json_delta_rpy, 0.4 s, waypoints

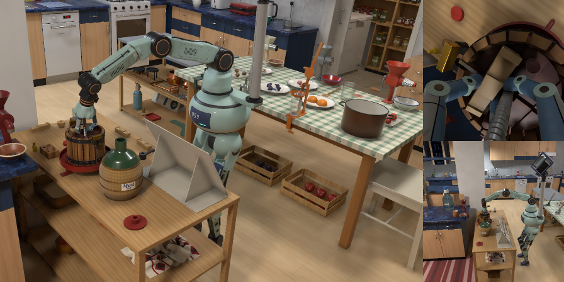R 668 -181 193, 0 -33 -94, 0 94 -33, 28, tips 0 -25 146, 16 13 144, -15 13 144. Base. Camera 1536 1377 1021, -67 -60 -44, -69 72 8

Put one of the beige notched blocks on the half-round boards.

{"arm": {"position": {"x": -0.1, "y": -1.2, "z": -1.5}, "rotation": {"roll": 7.8, "pitch": 0.1, "yaw": -0.1}, "grip": 0.09, "thumb": {"thumb_x": 0.0, "thumb_y": 8.1, "thumb_z": -2.9}, "index": {"index_x": -2.9, "index_y": -5.6, "index_z": -1.6}, "middle": {"middle_x": 3.4, "middle_y": -5.6, "middle_z": -2.1}}}
